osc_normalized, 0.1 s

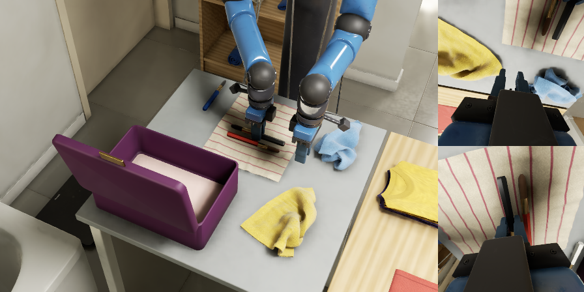R 391 65 19, 0 1 -100, 100 5 0, 16. L 475 239 104, 6 0 -100, -100 -6 -6, 25. Base. Camera 1448 541 1225, -58 -34 -74, -50 87 0

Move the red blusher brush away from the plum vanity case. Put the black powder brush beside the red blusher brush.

[0.000, 0.000, 0.000, 0.000, 0.000, 0.007, 0.34, 0.000, 0.000, 0.000, 0.000, 0.000, 0.000, 0.47, 0.000, 0.000, 0.000]
